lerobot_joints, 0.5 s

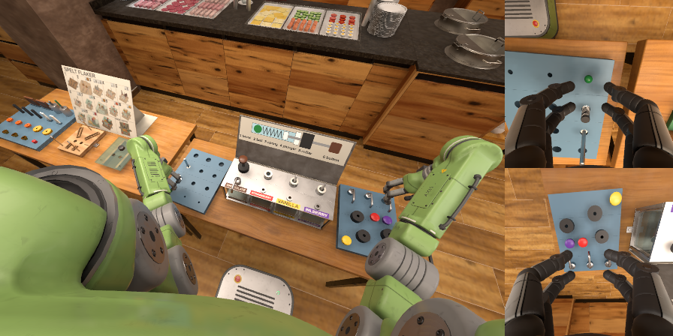R joints 24 -3 68 51 113 156 1, 494 -379 236, 0 0 -100, 4 100 0, 46, tips 18 -31 147, 18 31 146, -18 31 146, -18 -31 146. L joints 44 -7 54 47 141 116 5, 394 501 72, 0 0 -100, 4 100 0, 42, tips 18 29 147, 18 -29 146, -18 -29 146, -18 29 146. Torso joints 785. Base. Camera 100 20 838, 52 16 -84, 28 -96 0
{"right_j1.pos": 23.8, "right_j2.pos": -2.9, "right_j3.pos": 68.4, "right_j4.pos": 50.7, "right_j5.pos": 112.7, "right_j6.pos": 156.4, "right_j7.pos": 1.0, "right_grip.pos": 37, "right_thumb_x.pos": 18.4, "right_thumb_y.pos": -31.4, "right_thumb_z.pos": 146.6, "right_index_x.pos": 18.4, "right_index_y.pos": 30.7, "right_index_z.pos": 146.5, "right_middle_x.pos": -18.4, "right_middle_y.pos": 30.7, "right_middle_z.pos": 146.5, "right_ring_x.pos": -18.4, "right_ring_y.pos": -30.6, "right_ring_z.pos": 146.5, "left_j1.pos": 44.3, "left_j2.pos": -6.5, "left_j3.pos": 53.8, "left_j4.pos": 47.2, "left_j5.pos": 141.4, "left_j6.pos": 116.1, "left_j7.pos": 4.9, "left_grip.pos": 33, "left_thumb_x.pos": 18.3, "left_thumb_y.pos": 29.4, "left_thumb_z.pos": 147.0, "left_index_x.pos": 18.4, "left_index_y.pos": -28.7, "left_index_z.pos": 146.1, "left_middle_x.pos": -18.4, "left_middle_y.pos": -28.9, "left_middle_z.pos": 146.4, "left_ring_x.pos": -18.4, "left_ring_y.pos": 28.9, "left_ring_z.pos": 146.5, "t1.pos": 784.8, "forward.pos": 0.0, "left.pos": 0.0, "turn_left.pos": 0.0}

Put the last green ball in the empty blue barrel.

{"right_j1.pos": 23.8, "right_j2.pos": -3.1, "right_j3.pos": 70.3, "right_j4.pos": 49.3, "right_j5.pos": 111.6, "right_j6.pos": 157.6, "right_j7.pos": 0.0, "right_grip.pos": 37, "right_thumb_x.pos": 18.4, "right_thumb_y.pos": -31.2, "right_thumb_z.pos": 146.6, "right_index_x.pos": 18.4, "right_index_y.pos": 31.4, "right_index_z.pos": 146.5, "right_middle_x.pos": -18.4, "right_middle_y.pos": 31.4, "right_middle_z.pos": 146.5, "right_ring_x.pos": -18.4, "right_ring_y.pos": -31.4, "right_ring_z.pos": 146.5, "left_j1.pos": 44.1, "left_j2.pos": -4.9, "left_j3.pos": 50.2, "left_j4.pos": 46.7, "left_j5.pos": 143.4, "left_j6.pos": 112.4, "left_j7.pos": 7.0, "left_grip.pos": 34, "left_thumb_x.pos": 18.3, "left_thumb_y.pos": 29.5, "left_thumb_z.pos": 146.9, "left_index_x.pos": 18.4, "left_index_y.pos": -28.8, "left_index_z.pos": 146.1, "left_middle_x.pos": -18.4, "left_middle_y.pos": -28.3, "left_middle_z.pos": 146.3, "left_ring_x.pos": -18.4, "left_ring_y.pos": 28.3, "left_ring_z.pos": 146.3, "t1.pos": 777.5, "forward.pos": 0.1, "left.pos": 0.0, "turn_left.pos": 0.0}
